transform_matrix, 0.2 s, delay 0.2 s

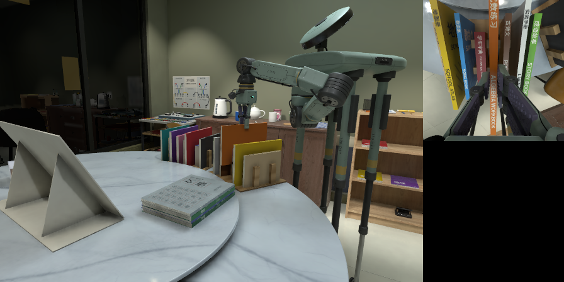R 555 -14 208, 0 0 -100, 4 -100 0, 11. Base. Camera 1203 956 379, -44 -88 -21, -90 45 1
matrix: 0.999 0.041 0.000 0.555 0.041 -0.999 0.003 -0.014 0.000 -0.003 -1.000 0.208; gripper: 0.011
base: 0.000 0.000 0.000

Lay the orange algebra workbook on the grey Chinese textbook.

matrix: 0.995 0.085 0.059 0.584 0.094 -0.980 -0.175 0.032 0.043 0.179 -0.983 0.269; gripper: 0.000
